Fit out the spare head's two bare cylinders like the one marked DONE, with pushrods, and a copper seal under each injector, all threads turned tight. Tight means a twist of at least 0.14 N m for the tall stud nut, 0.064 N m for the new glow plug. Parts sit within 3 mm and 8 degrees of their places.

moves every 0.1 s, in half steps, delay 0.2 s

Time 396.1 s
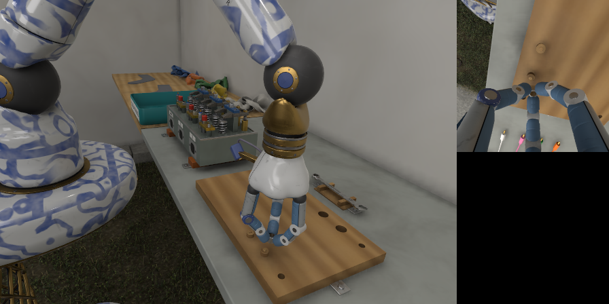C524 R519577344500600500596500529008t500489646i511506646m490507646e464460366

R479478563500422500500
R478484566501424502500
R478486566501424502500
R478486566501424502500
R478484566500424500500
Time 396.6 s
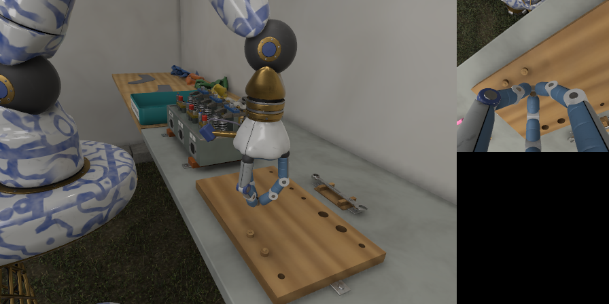C524 R513570360500600500554500584008t500489646i511506646m490507646e454453368

R478484566500424500500
R475486565501424502500
R477486564501424502500
R478486566502424499500
R478486566502424499500
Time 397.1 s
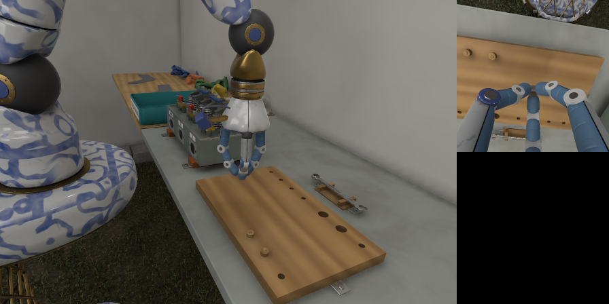C524 R507566377500600500487500599008t500489646i511506646m490507646e447450371

R478486566501424502500
R477486564501424502500
R477486564500424500500
R477484564500424500500
R478484566501424502500
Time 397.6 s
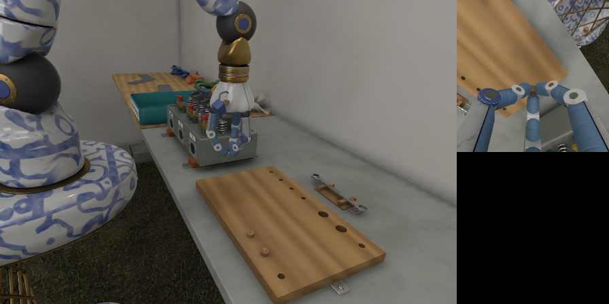C524 R501563395500600500426500567008t500489646i511506646m490507646e443448373

R478486566503424501500
R476486567502424499500
R478486566500424500500i488494493m511492493
R478486566500424500500
R477486564501424502500e501502515
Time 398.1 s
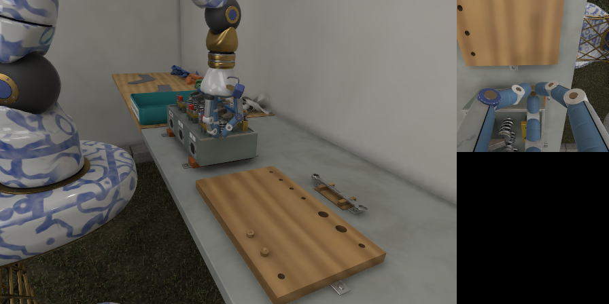C524 R495559412501600500400501503008t500489646i511506646m490507646e440447376

R477488564501424502500e504504516
R477492564501426502500
R482500557502440499500
R486508543502456499500e523508506
R491506525500476500500e520506499
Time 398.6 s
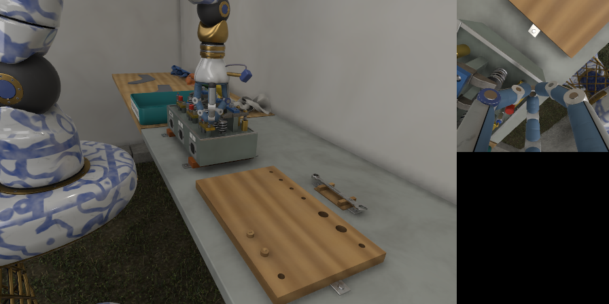C524 R489556429500600500421500439008t500489646i510506646m489506646e442448380

hold
hold
hold
R504506498503500501500
R505510497505498502500e514504488
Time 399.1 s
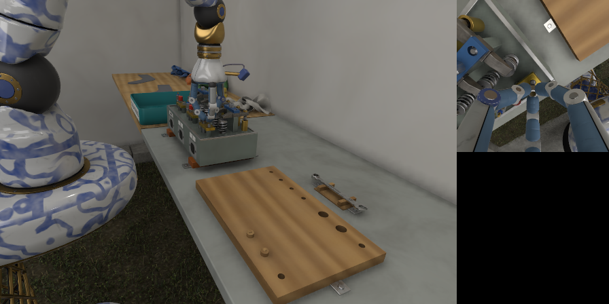C524 R487557434500600500431500428008t500489646i510506646m489506646e445449380

R504510498e518506486
R502508499e513506491
R500506500e508504494
R499504498500504500500e508502494
R501502497500518500500
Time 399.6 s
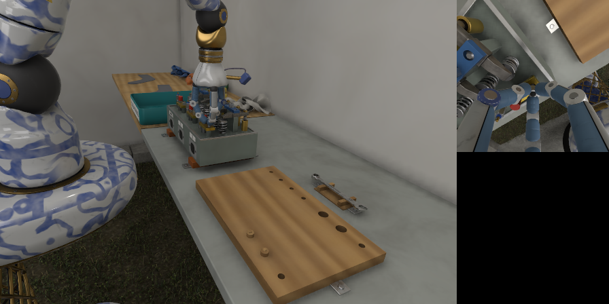C524 R488559434500600502431501427008t500489646i510506646m489506646e448450378

R502502499500536500500
R500502500500558500500
R500502500501570502500
R502502499499550503500
hold
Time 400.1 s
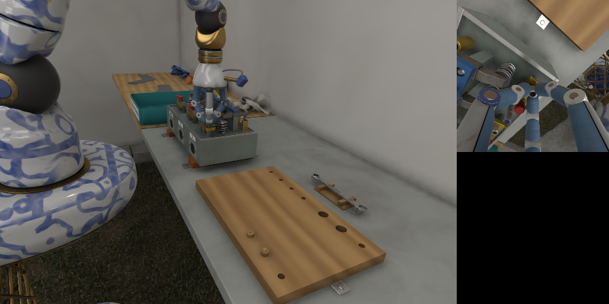C524 R488560434500600502412501452008t500489646i510506646m489506646e448450379

R500502500500504500500
hold
hold
R502500499500498500500t500506497i492495496m510495495
R502498499500494500500t500502499i497498498m503498498
R500494500500488500500t500499500i501500500m499500500
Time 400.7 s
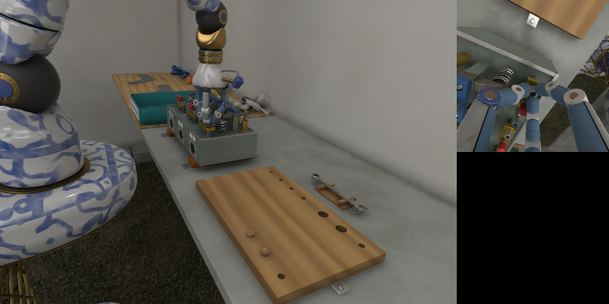C524 R488560434500600502406500466008t500489646i510506646m489506646e447450380

R500490500500480500500t500499500i501501500m499500500
R500486500500468500500t500498500i501501500m499501500
R502486499499462498500t500498500i502501500m498501500
R500496500499474498500t500496500i504502500m497502500
R500506500500490500500t500496500
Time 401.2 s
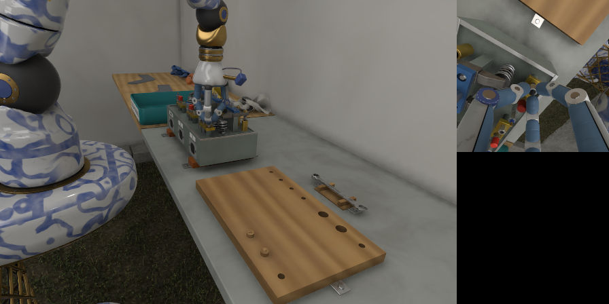C524 R488558433499600502412500452011t500487646i511507646m487507647e447450379

hold
Rm499501500
hold
Ri501500500
Rt500502500i498499500m503499500
R500502500t500504500i496498500m505497500
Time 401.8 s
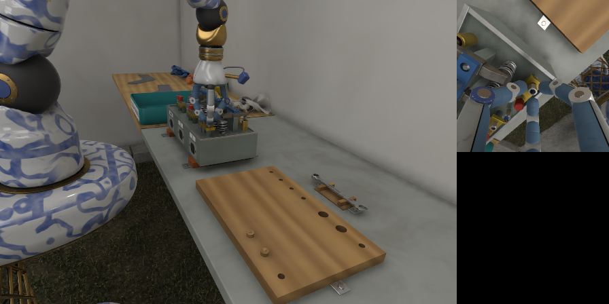C524 R488558433499600502418501442020t500482646i515509646m484509647e447450378

R500504500500502500500
R500502500500504500500t500504500i496498500m505497500
R500500500500510500500t500504500i496498500m500500499
R500500500500528500500t500504500i496498500m500500499
R502500499500552500500t500501500i499500500m502499499
R500500500501578502500t500503498i495497497m508495497
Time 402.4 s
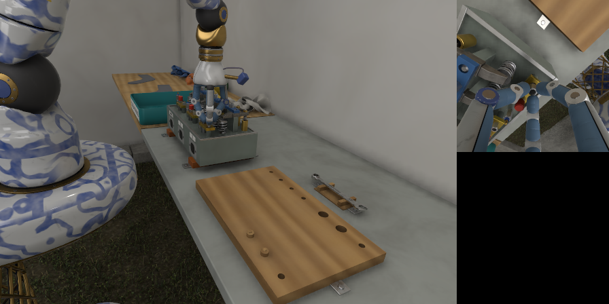C524 R488558434500600502416501445011t500487646i511507647m488507647e447450378

R500500500499600503500t500506496i490494494m513493494
R500502500499612503500t500504498i493496496m508495496
R500502500499614503500
R502504499499614503500m505496497
R502504499499614503500t500502499i494497496m507496496
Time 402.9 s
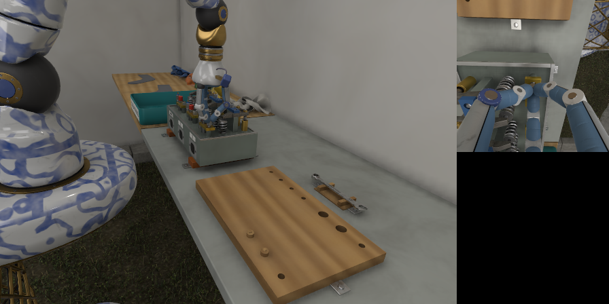C524 R488558434499600502401499516002t500492644i509504645m492505645e444449381

R502504499499614503500i493497496m508495496
R502504499499614503500t500503498i492496495m509494495
R502504499499614503500t500504498i490495494m509494494
R502504499497614504500t500504498i489495494m510494494
R501502497497614504500t500505498
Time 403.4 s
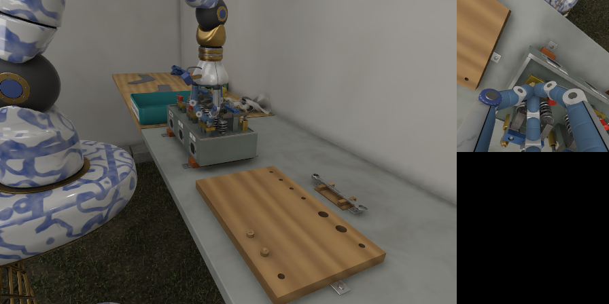C524 R488558434500600503464497593001t500493644i509504645m493505645e441448384

R501502497498614501500
R501504497498614501500m511494494
R502504499499614503500
R502504499499614503500m510494493
R500504500499614503500
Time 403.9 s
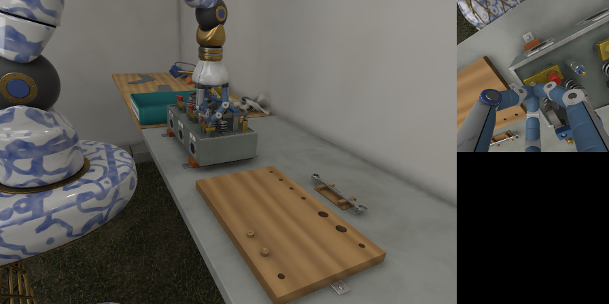C524 R488558434500600502562498578000t500493644i508504645m493504645e439448387

R500504500499614503500
R500504500500614500500
R502504499498614501500
R502504499499612503500
R503504501499612503500
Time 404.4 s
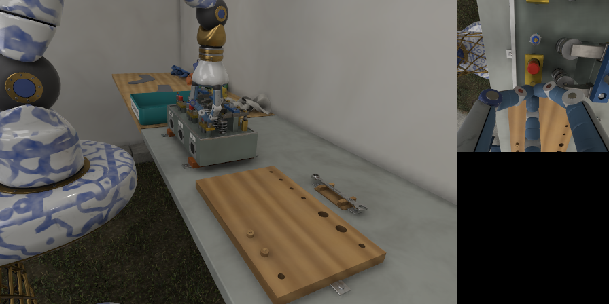C524 R488558433500600502599501486000t500493644i508504645m493503645e437448390

R503504501500614500500
R503504501498614501500
R503504501498606501500i490495494
R503504501500568500500
R503504501500526500500
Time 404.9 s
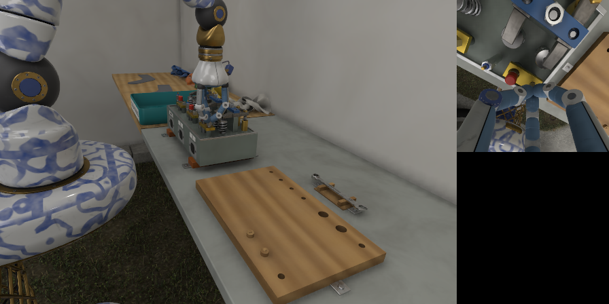C524 R488558433500600502539502408000t500493644i507504645m493503645e435448392

R503504501500504500500
hold
R500500500500500500500
hold
hold
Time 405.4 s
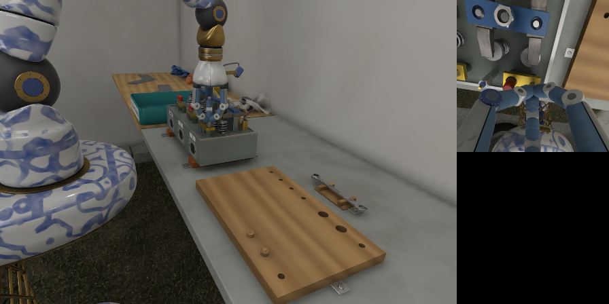C524 R488558433499600502509502400000t500493644i507504645m493504645e434448393

hold
R503500501500496500500
R503500501499494498500t500502498i493496495m508496495
R503498501499488498500t500496501i500500499m500500499
R503496501502476499500t500491502i506504501m494504501
R502494499502452499500t500491503i508505502m493505502
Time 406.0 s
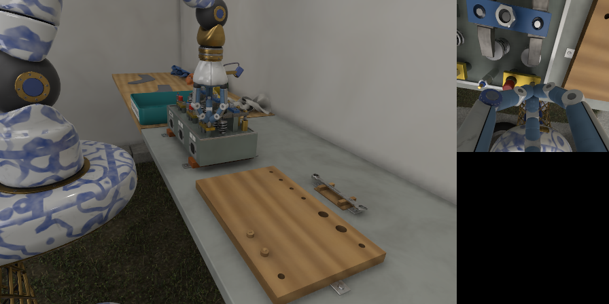C524 R488558433500600502511502401000t500493644i507504645m493504645e434448393

R500492500501428497500m493505502
R500494500499404498500m496503501
R500498500499388498500
R500500500502382499500
R499500498502380499500
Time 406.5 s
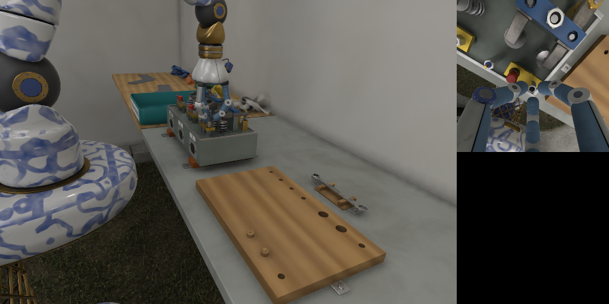C524 R488557433500600502559501419017t500483647i514508646m485509647e435448391

R499500498501380497500
R500500500501380497500
R500500500499380498500
R500500500499378498500
R500500500501380497500
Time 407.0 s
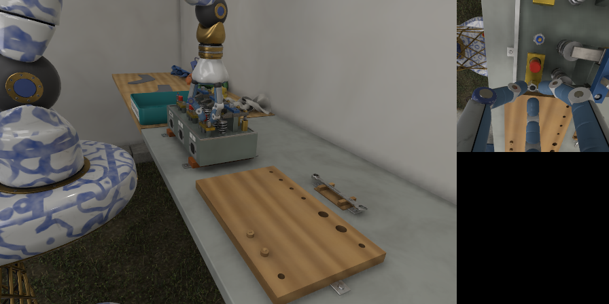C524 R488557433500600502599500514018t500483647i515509646m485509647e437448389

R500500500501380497500
R500500500501380497500
R500500500499380498500
R500500500499378498500
R500500500502380499500
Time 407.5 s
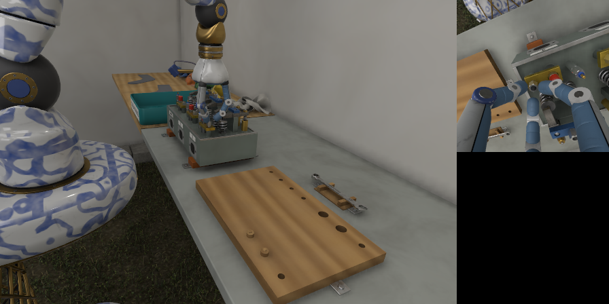C524 R488557433500600502532498595018t500483647i515509646m485509647e439448386

R500500500502380499500
R500500500501380497500
R500500500501380497500
R500500500501378497500
R500498500501378497500
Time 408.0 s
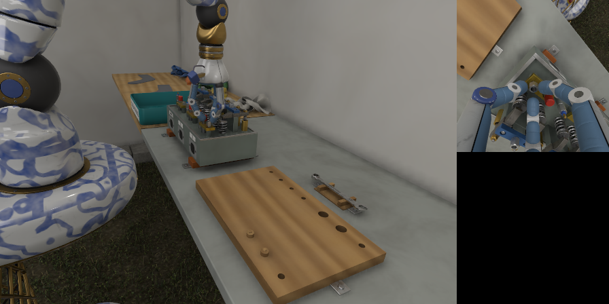C524 R488557433500600502430498572018t500483647i515509646m485509647e441448384

R500500500501380497500
R500506500501380497500
R500510500501388497500
R500506500502430499500m500499500
R500502500500474500500
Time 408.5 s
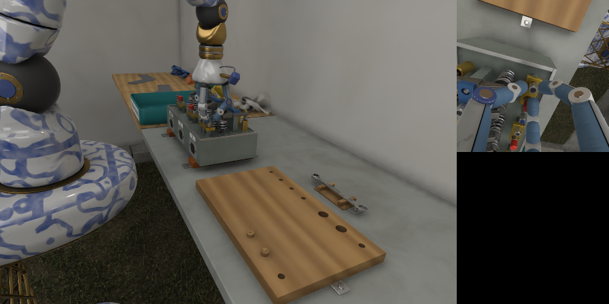C524 R488557433500600502405500470018t500483647i515509646m485509647e445449380

hold
R500500500500500500500
hold
hold
Rt500503500i498499500m502499500
R500502500500502500500t500506500i496498500m504498500
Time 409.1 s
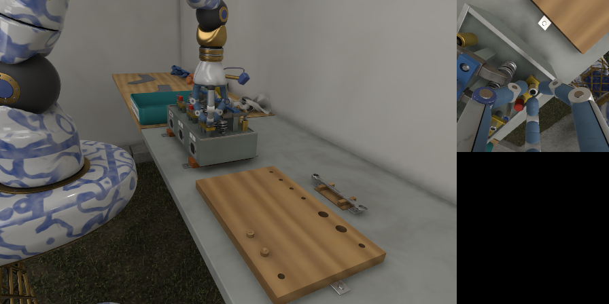C524 R488558433499600502419501442018t500483647i515509646m485508646e446450379

R500502500500504500500m504498500
R500502500500510500500t500506500i496498500m505498500
R499500498500528500500i496498500m501500500
R499500498498552501500t500500499i496498500
R499500498499580503500t500504497i497498498m505497497
R500502500499600503500t500509495i493496495m510494494
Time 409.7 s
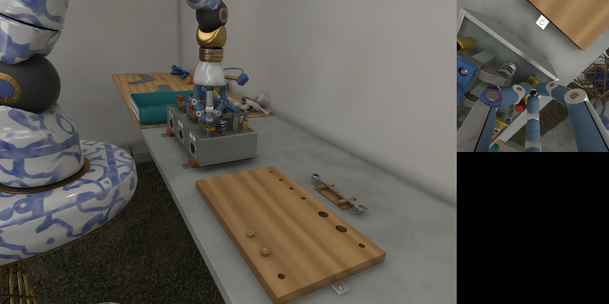C524 R488558434500600502413501450009t500489648i511507647m488507647e446449380

R500500500499610503500t500513494i488494492m515491492
R500500500498614501500t500507497i494497497m508494496
R500502500498614501500m505497498
R500504500499614503500t500502499i496497497m506497497
R502504499499614503500t500503499i494496497
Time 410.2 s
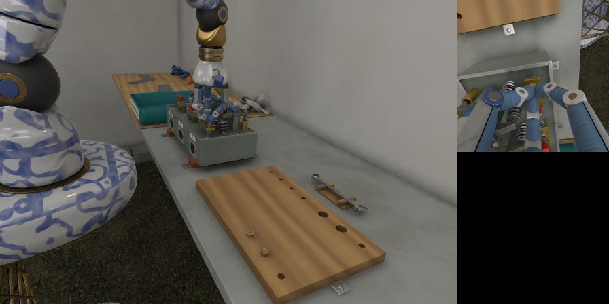C524 R488558433500600502407499536000t500495644i508505645m492505645e443449383

R502504499499614503500t500504498i493496496m508495496
R502504499499614503500t500505498i492495495m509495495
R503504501499614503500t500506497i491494494m510494494
R503504501498614501500i490494494
R503504501498614501500
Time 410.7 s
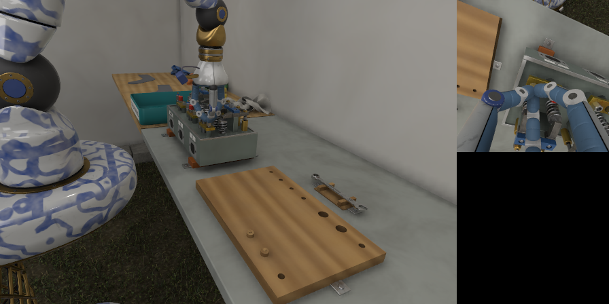C524 R488558433499600502483498599000t500495644i508505645m492505645e440448386

R502504499501614502500
R502504499501612502500t500507496m510494493
R503504501499614503500
R503504501499614503500
R502504499498614501500
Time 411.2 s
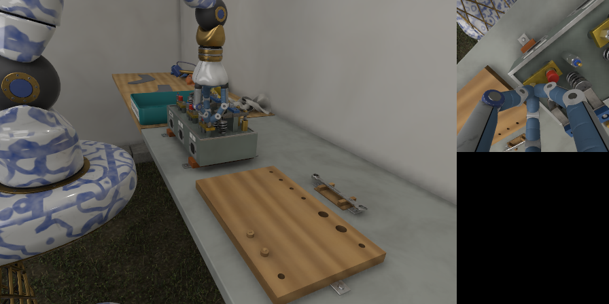C524 R488558433500600502576499565000t500494645i508505645m493504645e438448388

R502504499498614501500m510494494
R504504498499614503500
R504504498501612502500
R502504499498612501500
R502504499498614501500
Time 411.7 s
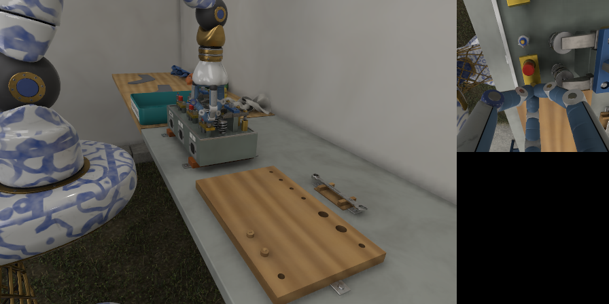C524 R488558434499600502594502466000t500494645i508504645m493504645e436448391

R502504499498614501500
R502504499498606501500
R502504499500568500500
R504504498500526500500
hold
